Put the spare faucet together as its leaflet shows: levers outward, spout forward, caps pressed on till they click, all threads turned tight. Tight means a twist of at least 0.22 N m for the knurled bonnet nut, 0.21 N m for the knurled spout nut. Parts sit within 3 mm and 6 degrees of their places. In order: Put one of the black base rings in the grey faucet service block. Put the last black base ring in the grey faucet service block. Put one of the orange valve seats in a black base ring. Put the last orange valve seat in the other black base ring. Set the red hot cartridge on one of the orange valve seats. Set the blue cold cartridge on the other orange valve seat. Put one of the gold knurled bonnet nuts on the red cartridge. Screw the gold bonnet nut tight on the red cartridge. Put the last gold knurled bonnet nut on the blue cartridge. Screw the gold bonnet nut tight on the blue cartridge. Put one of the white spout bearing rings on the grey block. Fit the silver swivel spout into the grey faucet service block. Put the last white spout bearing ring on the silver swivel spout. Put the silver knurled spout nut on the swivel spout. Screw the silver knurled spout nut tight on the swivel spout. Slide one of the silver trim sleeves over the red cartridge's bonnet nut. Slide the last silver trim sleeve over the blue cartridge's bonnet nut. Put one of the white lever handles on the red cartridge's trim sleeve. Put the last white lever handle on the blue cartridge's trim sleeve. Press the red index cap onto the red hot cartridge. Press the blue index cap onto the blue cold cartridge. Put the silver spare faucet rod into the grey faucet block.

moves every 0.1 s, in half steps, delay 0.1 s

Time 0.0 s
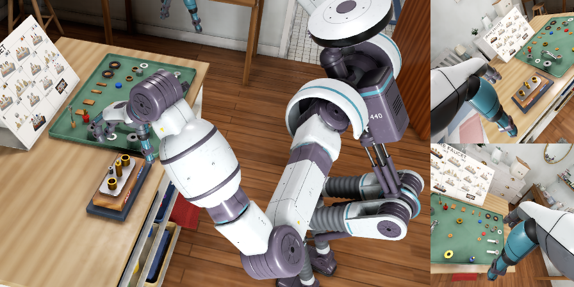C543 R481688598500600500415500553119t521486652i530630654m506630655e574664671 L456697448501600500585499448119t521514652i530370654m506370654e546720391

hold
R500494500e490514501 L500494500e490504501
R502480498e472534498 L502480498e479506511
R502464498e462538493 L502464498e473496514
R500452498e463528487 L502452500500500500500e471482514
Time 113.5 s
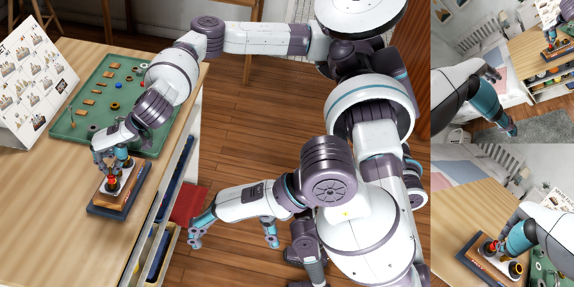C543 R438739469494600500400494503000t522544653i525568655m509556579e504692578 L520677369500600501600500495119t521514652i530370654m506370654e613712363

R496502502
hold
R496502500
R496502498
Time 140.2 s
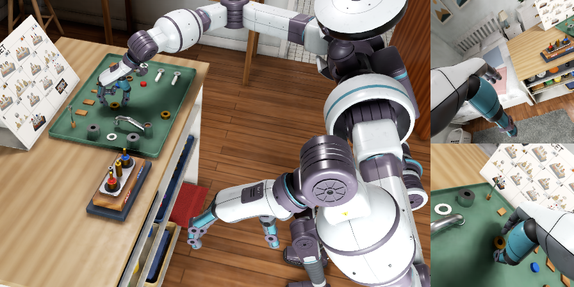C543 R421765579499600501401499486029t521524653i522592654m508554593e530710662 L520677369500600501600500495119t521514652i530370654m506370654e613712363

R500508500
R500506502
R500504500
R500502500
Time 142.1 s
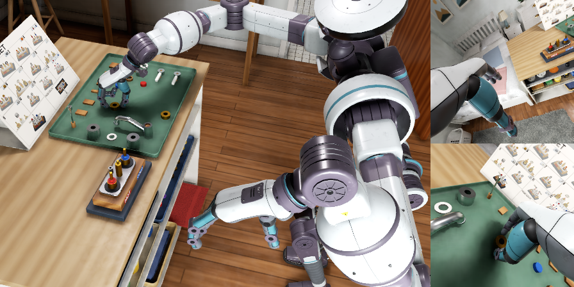C543 R420767579500600500401499486022t522529653i522589654m508554593e531711662 L520677369500600501600500495119t521514652i530370654m506370654e613712363

Rt500504500
Rt500504500i501497500
Rt500504500i500497501
Rt500504500
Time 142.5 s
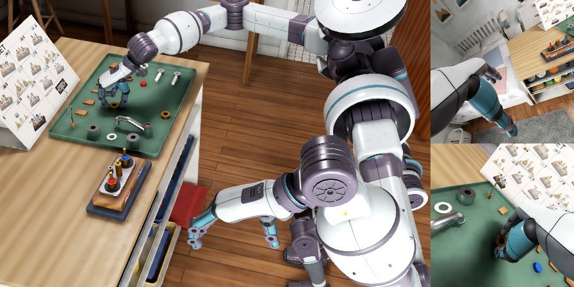C543 R420767579500600500401499486017t522533653i523585655m508554593e531711662 L520677369500600501600500495119t521514652i530370654m506370654e613712363

Rt500501500i499500500
Rt500505499i500496499m500500499
Rt501509497i501492497m500499496
Rt501511497i502489497
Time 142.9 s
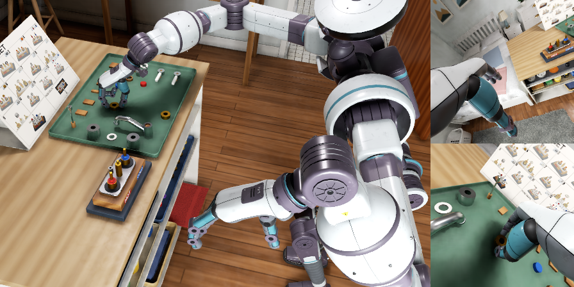C543 R420767579499600500401499486015t522534653i523584655m508554592e531711662 L520677369500600501600500495119t521514652i530370654m506370654e613712363

Rm500500496
Rt500512498i501489498m500500496
Rm500500496
Rm500500496
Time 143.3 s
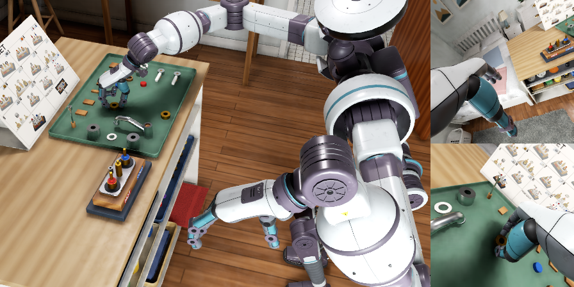C543 R420767579499600500401499486014t521535653i523584654m509554586e531711662 L520677369500600501600500495119t521514652i530370654m506370654e613712363

Rt501511497m500500496
hold
R500500500m500500496
R500490500
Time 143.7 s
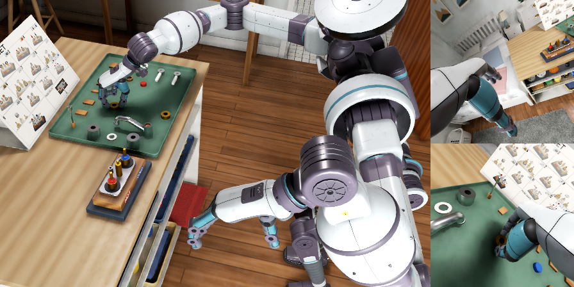C543 R420767579499600500401499486014t521535653i523584655m509554582e531711662 L520677369500600501600500495119t521514652i530370654m506370654e613712363

R500478498
R500460494m500501498
R503448484
R506440464
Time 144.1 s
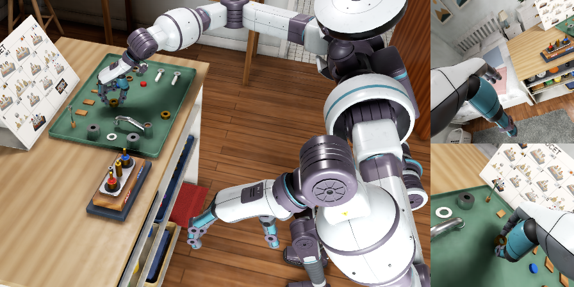C543 R421759577499600500401499486014t521535653i523584655m509555579e530708662 L520677370500600501600500495119t521514652i530370654m506370654e613712363

R510438445e474464472
R511440427
R514448415
R516458409502500498500
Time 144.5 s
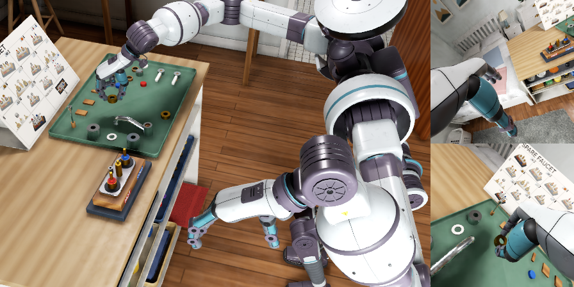C543 R423747562499600500401499486014t521535653i523584655m509555579e524702655 L520677369500600501600500495119t521514652i530370654m506370654e613712363

R516462407e462478441
R517468403e464476439
R517472401e464480435
R517474401e466484434
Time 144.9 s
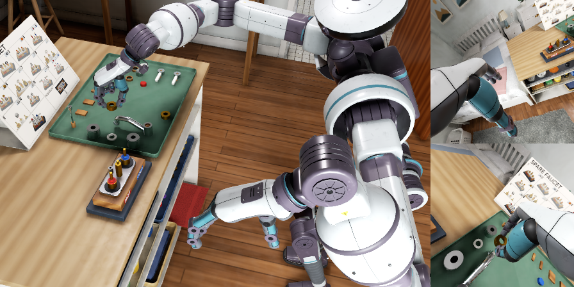C543 R427740542500600500401500486014t521535653i523584655m509555579e516698642 L520677369500600501600500495119t521514652i530370654m506370654e613712363

R517478401e469486432
R517478401e469486426
R517482401e471486424
R517484401e475488424
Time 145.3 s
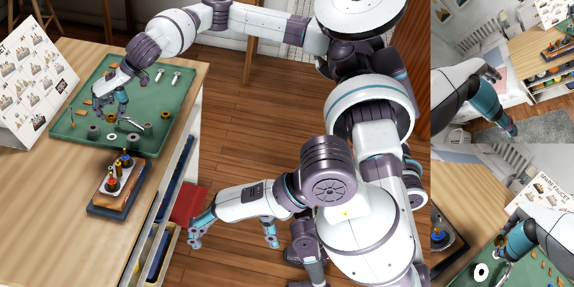C543 R430735520500600500401500486014t521535653i523584655m509555579e510695626 L520677369500600501600500495119t521514652i530370654m506370654e613712363

R517486401e477488420
R517486399e480486416
R519490399e482488415
R517494399e486490415
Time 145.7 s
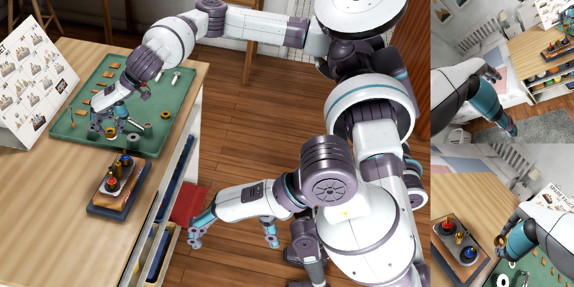C543 R434733499501600500401501486014t521535653i523584655m509555579e505692608 L520677369500600501600500495119t521514652i530370654m506370654e613712363

R517494399e488492409
R517496401e492492411
R516500407500500502500e496494416
R515504421e499498428
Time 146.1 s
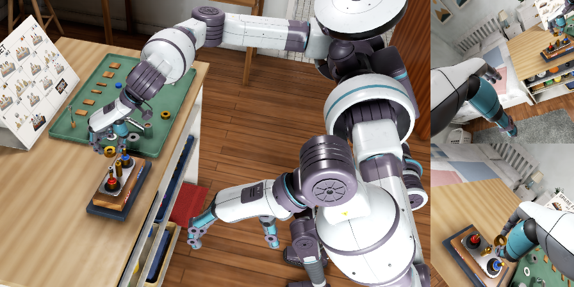C543 R437732477501600501401501486014t521535653i523584655m509555579e503690589 L520677369500600501600500495119t521514652i530370654m506370654e613712363

R513508435e500486438
R507518460e501482462
R503520482e501486486
R500514496e500494498
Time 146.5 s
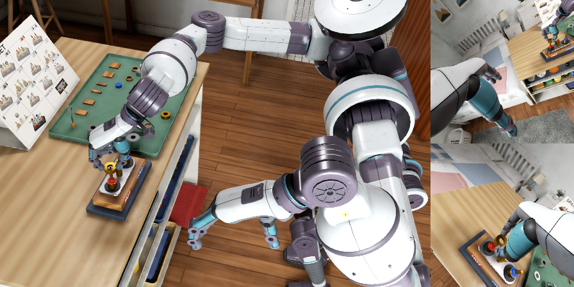C543 R439735468500600501401500486014t521535653i523584655m509555579e504688580 L520677369500600501600500495119t521514652i530370654m506370654e613712363

hold
hold
hold
hold
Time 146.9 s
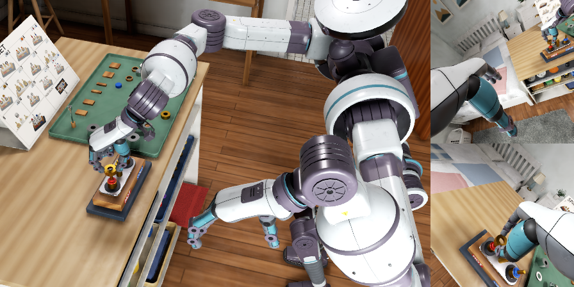C543 R439736468500600501401500486014t521535653i523584655m509555579e504688581 L520677369500600501600500495119t521514652i530370654m506370654e613712363

hold
R498502500
R498506500
R498510500
R500512500
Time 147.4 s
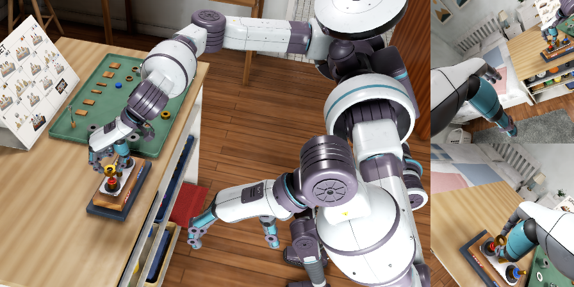C543 R439737468500600500401500486014t521535653i523584655m509555579e504688581 L520677369500600501600500495119t521514652i530370654m506370654e613712363

R500510500
R500510500
R500510500
R500512500
